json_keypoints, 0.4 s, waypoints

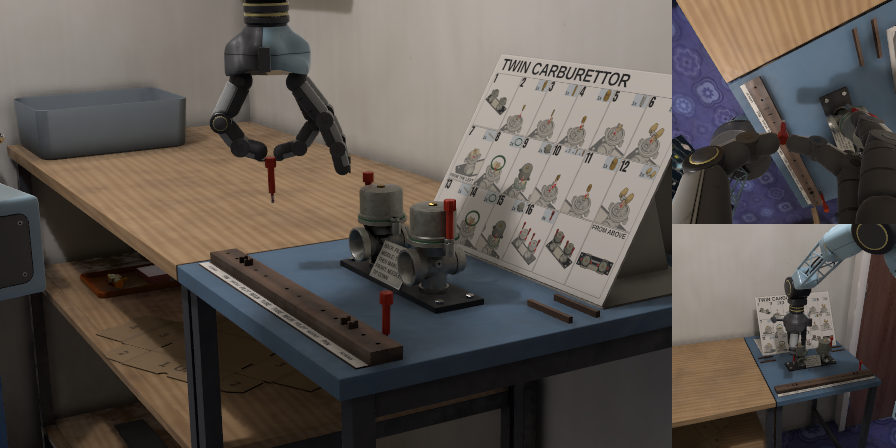R 662 266 960, 0 1 -100, 78 -63 -1, 7, tips 0 -18 158, 30 95 176, 0 13 160, -30 95 176. Base. Camera -172 -953 1232, 59 77 -24, 79 -62 -3
{"arm": {"points": [662.5, 265.2, 1080.0, 651.6, 274.4, 960.0, 672.8, 257.3, 959.9], "thumb": [0.0, -17.6, 157.9], "index": [30.3, 94.9, 176.1], "middle": [0.0, 12.9, 160.0], "ring": [-30.3, 94.8, 176.1]}, "base": [0.0, 0.0, 0.000]}

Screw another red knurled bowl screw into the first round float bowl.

{"arm": {"points": [683.6, 236.6, 1102.4, 673.1, 235.8, 982.4, 692.9, 237.9, 982.3], "thumb": [0.0, -10.7, 154.0], "index": [30.3, 94.8, 176.1], "middle": [0.0, 4.1, 155.7], "ring": [-30.3, 94.7, 176.1]}, "base": [-0.7, 0.0, 0.000]}
